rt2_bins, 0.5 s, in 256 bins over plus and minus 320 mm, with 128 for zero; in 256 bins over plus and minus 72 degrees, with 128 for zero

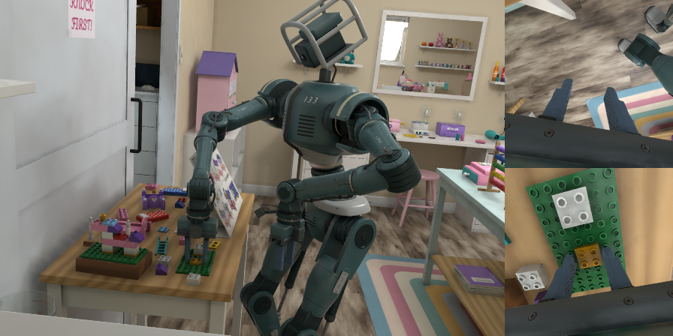R 485 73 25, 0 0 -100, -84 54 0, 38. L 299 255 58, 0 1 -100, -90 -43 -1, 44. Base. Camera 1039 1290 638, -49 -83 -24, -87 49 8

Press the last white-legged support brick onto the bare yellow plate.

0 128 127 139 128 128 128 166 129 127 129 128 128 129 162 128 128 128
